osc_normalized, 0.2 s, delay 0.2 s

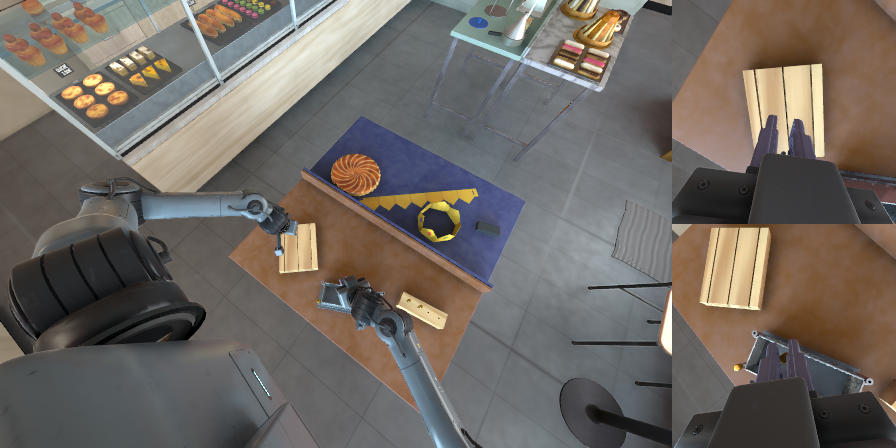R 325 140 194, 14 51 -85, 94 -34 -4, 12. L 300 427 173, 20 16 -97, 62 -78 0, 17. Base. Camera 199 45 1022, 27 31 -91, 75 -66 0

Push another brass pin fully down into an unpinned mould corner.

[-0.099, 0.151, -0.076, -0.003, 0.008, 0.052, 0.84, 0.000, 0.000, 0.000, 0.000, 0.000, 0.000, 0.63, 0.000, 0.000, 0.000]
